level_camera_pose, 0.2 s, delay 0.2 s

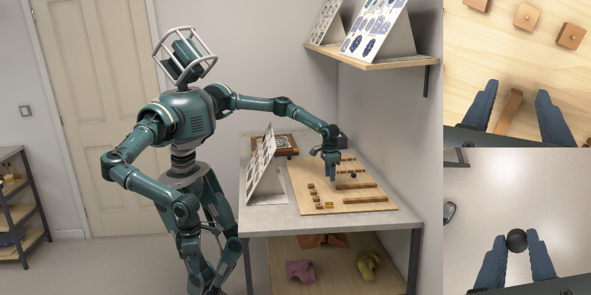R -151 679 877, 0 100 0, 3 0 -100, 23. L 417 687 1435, 0 100 0, -8 0 100, 44. Base. Camera 770, -3 33 94, 99 11 0
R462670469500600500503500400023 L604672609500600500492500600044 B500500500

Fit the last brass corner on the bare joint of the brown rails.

R462670469500600500503500400014 B496521387
